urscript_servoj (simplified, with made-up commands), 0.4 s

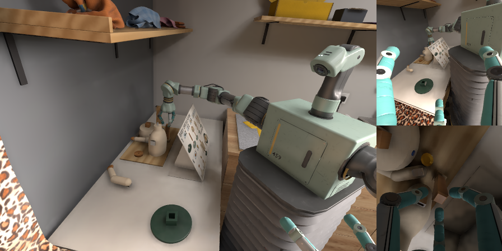R joints 124 104 -119 70 -136 112 -31, 216 -752 146, 0 0 -100, -79 62 0, 43, tips 0 -31 145, 25 14 145, -25 14 145. L joints 37 56 -12 107 -61 102 -156, 353 213 405, -28 -96 -7, -90 23 37, 142, tips 0 82 147, 71 -41 147, -71 -41 147. Torso joints 324. Base. Camera 670 281 731, -45 -76 -47, -88 47 8
right: servoj([2.1685, 1.8210, -2.0701, 1.2221, -2.3666, 1.9481, -0.5348])
right: rq_move(178)
right: set_thumb([0.000, -0.031, 0.145])
right: set_index([0.025, 0.014, 0.145])
right: set_middle([-0.025, 0.014, 0.145])
left: servoj([0.6404, 0.9787, -0.2162, 1.8639, -1.0679, 1.7820, -2.7169])
left: rq_move(0)
left: set_thumb([0.000, 0.082, 0.147])
left: set_index([0.071, -0.041, 0.147])
left: set_middle([-0.071, -0.041, 0.147])
set_torso([0.324])
set_base([0.000, 0.000, 0.0000])

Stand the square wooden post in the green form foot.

right: servoj([2.1906, 1.8196, -2.1469, 1.2035, -2.3122, 1.8714, -0.5071])
right: rq_move(168)
right: set_thumb([0.000, -0.032, 0.146])
right: set_index([0.028, 0.016, 0.147])
right: set_middle([-0.028, 0.016, 0.147])
